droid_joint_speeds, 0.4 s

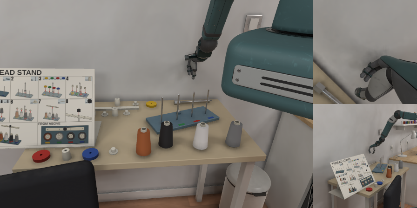R joints 46 72 79 -18 -4, 538 -485 947, 8 -14 -99, 72 -68 16, 27, tips 15 26 124, 24 68 125, 7 68 125. Torso joints 879. Base. Camera 22 497 1309, 54 -72 -44, -79 -61 3

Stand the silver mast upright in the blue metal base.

[0.00, 0.00, 0.00, 0.00, 0.00, 0.71, 0.000, 0.000, 0.000, 0.000, 0.000, 0.000, 0.000, 0.000, 0.000, -0.084, 0.000, 0.000, 0.000]
